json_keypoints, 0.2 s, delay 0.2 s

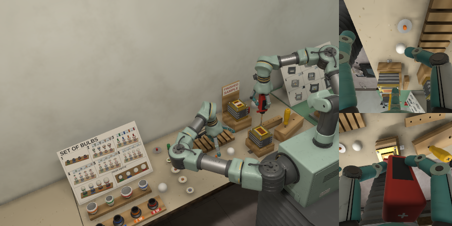R 494 -119 273, -1 -2 -100, -67 -75 2, 40, tips 0 -23 144, 31 9 146, -20 21 145. L 484 163 160, 0 -21 -98, 87 48 -11, 121, tips 0 27 146, 71 -41 147, -83 -48 140. Base. Camera -520 794 1344, 72 -28 -63, -44 -89 -12
{"right": {"points": [494.8, -116.5, 393.1, 514.0, -96.4, 272.6, 473.9, -141.3, 273.7], "thumb": [0.0, -23.2, 144.4], "index": [30.8, 9.2, 145.5], "middle": [-19.9, 21.0, 145.0]}, "left": {"points": [484.7, 188.4, 277.2, 545.4, 197.2, 152.3, 422.9, 129.5, 167.3], "thumb": [0.0, 27.1, 146.5], "index": [71.3, -40.8, 146.8], "middle": [-82.7, -48.4, 139.6]}, "base": [0.0, 0.0, 0.000]}

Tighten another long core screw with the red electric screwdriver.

{"right": {"points": [493.2, -114.4, 394.4, 498.1, -95.2, 273.9, 488.4, -138.8, 274.9], "thumb": [1.0, -12.2, 140.4], "index": [-5.9, 12.6, 131.4], "middle": [-4.0, -5.5, 132.5]}, "left": {"points": [484.9, 188.7, 277.0, 545.4, 197.5, 152.1, 423.2, 129.9, 167.1], "thumb": [0.0, 26.9, 146.4], "index": [70.9, -41.2, 146.8], "middle": [-83.2, -48.5, 139.4]}, "base": [0.1, -0.1, 0.000]}
